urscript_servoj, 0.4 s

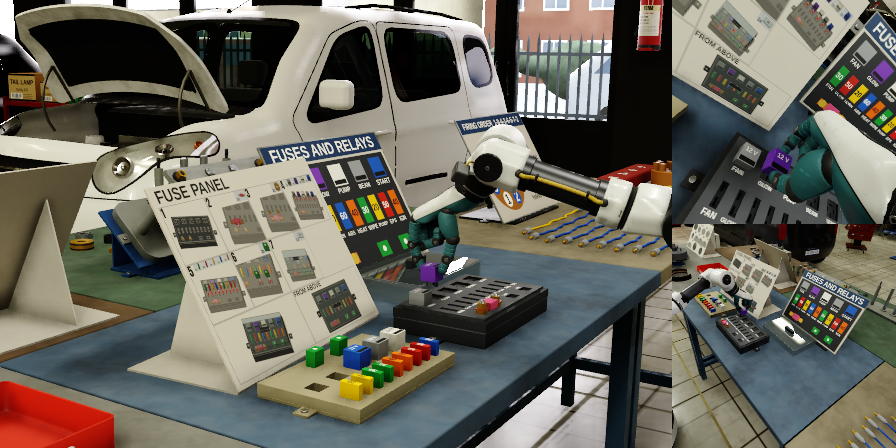R joints 34 38 70 22 -71 16, 551 -566 103, 0 0 -100, 88 -48 0, 11, tips 15 30 124, 15 67 125, 7 44 63, -10 43 56, -22 42 51. Torso joints 398. Base. Camera 590 918 457, 8 -98 -19, -100 -8 1
servoj([0.5927, 0.6623, 1.2160, 0.3917, -1.2368, 0.2818])
rq_move(226)
set_thumb([0.015, 0.030, 0.124])
set_index([0.015, 0.067, 0.125])
set_middle([0.007, 0.044, 0.063])
set_ring([-0.010, 0.043, 0.056])
set_little([-0.022, 0.042, 0.051])
set_torso([0.398])
set_base([0.000, 0.000, 0.0000])

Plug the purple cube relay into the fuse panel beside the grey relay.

servoj([0.5743, 0.6715, 1.1539, 0.4114, -1.1621, 0.2573])
rq_move(255)
set_thumb([0.017, 0.050, 0.118])
set_index([0.018, 0.047, 0.118])
set_ring([-0.010, 0.044, 0.056])
set_little([-0.021, 0.041, 0.052])
set_base([0.000, 0.000, -0.0002])
